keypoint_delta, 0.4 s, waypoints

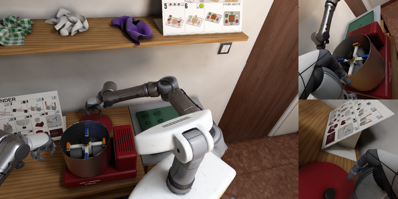R -274 982 906, 0 100 -1, -99 0 10, 33, tips 13 16 134, 16 84 135, 7 47 80, -11 43 71. L -366 786 485, -7 100 6, -62 0 -78, 10, tips 15 -32 134, 16 -70 136, 7 -46 80, -11 -43 71. Base. Camera 1915, 5 67 74, 100 -7 0

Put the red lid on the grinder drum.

R495552505505500503496500502t500500500m500500500r500500500 L500500500497501496502501503t500500500i500500500m500500500r500500500 B500500500
